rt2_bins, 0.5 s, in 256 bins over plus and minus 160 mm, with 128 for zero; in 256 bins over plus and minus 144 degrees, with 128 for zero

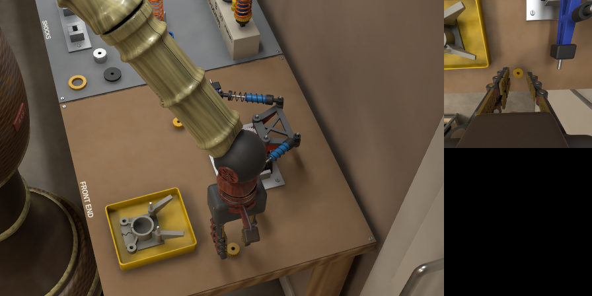R 694 -223 49, 0 0 -100, 89 45 0, 37. Camera 738 -822 1191, -7 57 -82, 99 15 2

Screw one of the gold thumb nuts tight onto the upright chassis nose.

0 128 130 128 128 128 128 184
